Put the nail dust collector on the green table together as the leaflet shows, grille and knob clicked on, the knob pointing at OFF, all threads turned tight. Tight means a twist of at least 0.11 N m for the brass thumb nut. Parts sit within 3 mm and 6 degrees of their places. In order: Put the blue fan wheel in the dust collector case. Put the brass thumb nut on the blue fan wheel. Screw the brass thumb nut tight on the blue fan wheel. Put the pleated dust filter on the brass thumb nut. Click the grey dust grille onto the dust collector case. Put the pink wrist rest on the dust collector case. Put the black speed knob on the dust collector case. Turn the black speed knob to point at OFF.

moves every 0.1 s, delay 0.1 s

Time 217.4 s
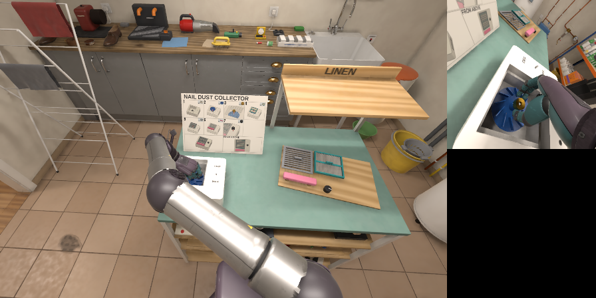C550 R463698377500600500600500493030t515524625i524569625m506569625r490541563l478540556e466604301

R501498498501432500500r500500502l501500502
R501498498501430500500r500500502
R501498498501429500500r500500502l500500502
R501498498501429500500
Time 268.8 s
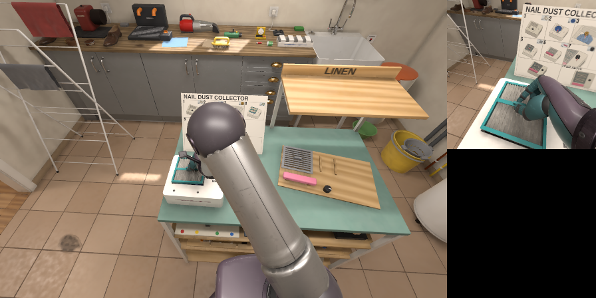C550 R463685377445584504512503599000t516537624i516555625m507544567r490541559l478540554e497563310

R502505497503500502500t501507498
Rt501506499
R502502497
R502500498501500501500
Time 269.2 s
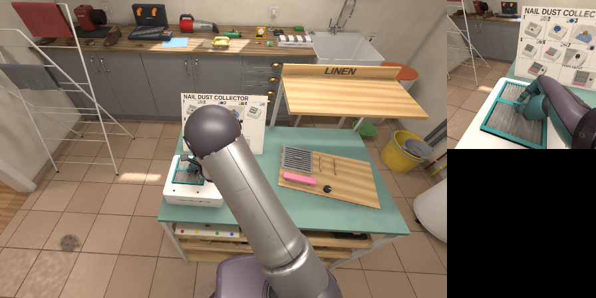C550 R463686377444583506512500599000t516538625i516555625m507544567r490541559l478540554e495565311

hold
hold
hold
R501502499
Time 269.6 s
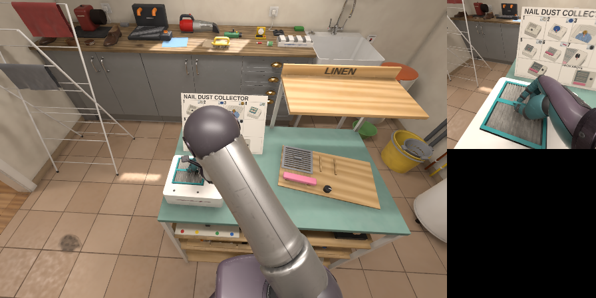C550 R463687377444582507512500599000t516538625i516555625m507544567r490541559l478540554e495565311

R501505499
R501509499
R501511499
R501510498
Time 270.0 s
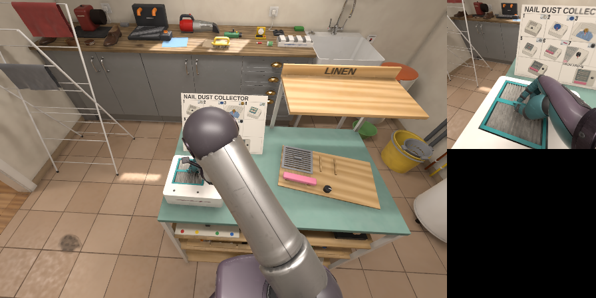C550 R463689377444582507512500599000t516538625i516555625m507544567r490541559l478540554e494567312

R501507498t500504499i500496499
Rt500501500i500499500
Rt500499500i500501500
Rt500496500i500503500
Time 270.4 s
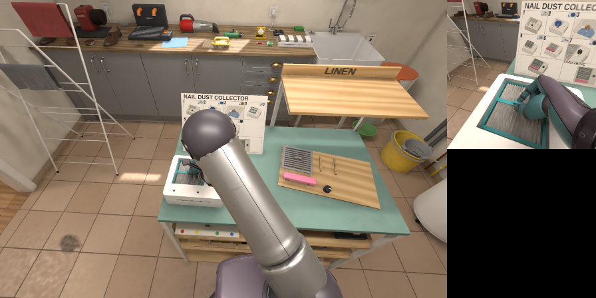C550 R463691377443582507512500599000t517538625i516556626m507544567r490541559l478540554e493569313

Rt500494500i500505500
R501500499t499492500i499507500m500500502r500500502l500500502
Rt498492500i499508500r500499505l501498503
Rt497494500m500500502r500499505l501498503
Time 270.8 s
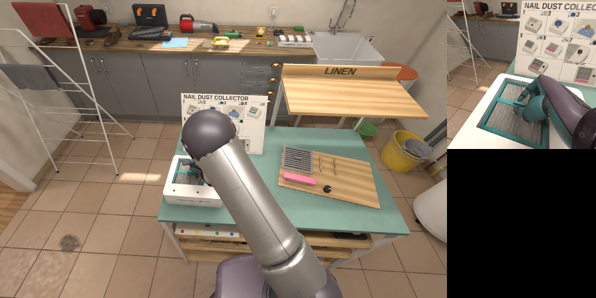C550 R463691377443582507512500599007t517531624i516562625m507544568r490541562l478539556e494569313

Ri499505500m500500502r500499503l501499502
R502497499t497492500i498508500m500500502r500500502l500500502
R502491499t497492500i498508500m500500502
R505481500t498493500i500504500m500500502
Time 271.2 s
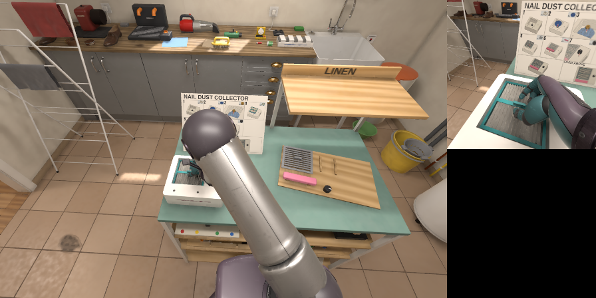C550 R464690377444582507512500599018t514524624i514570625m507544571r490540565l479538559e494568313

R511468501t500499500i500498500m500500502l500501501e517475490
R524461503t501503500i501496500m499500502e528469490
R539460506500501500500t501504500m499500502
R552466508500502500500m500500502
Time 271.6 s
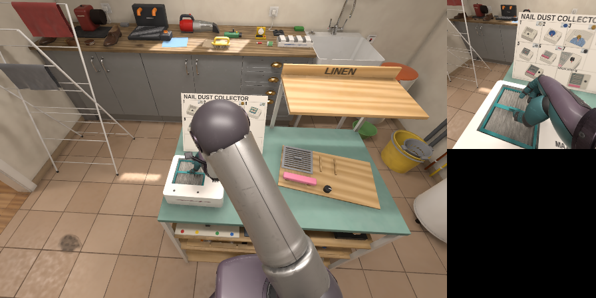C550 R472678378444582507513500599016t514525624i515568625m506543573r490540566l478539559e502559310

R561476509500502501500
R566485510500502501500e547487509
R568492511e545493512
R569496511500502500500e543498513
